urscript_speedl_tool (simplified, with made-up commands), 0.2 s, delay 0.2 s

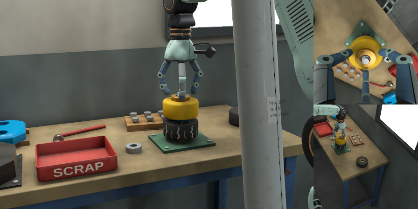R 64 223 993, 0 100 -1, -86 -1 -51, 71, tips 0 -44 147, 38 21 147, -38 22 147. Base. Camera 377, -1 25 97, 100 2 0

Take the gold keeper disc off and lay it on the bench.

speedl(in_tool([-0.001, 0.000, -0.008, 0.00, 0.00, 0.00]), a=5)
rq_move(125)
set_thumb([0.000, 0.000, 0.000])
set_index([0.000, 0.000, 0.000])
set_middle([0.000, 0.000, 0.000])
set_base([0.000, 0.000, 0.00])
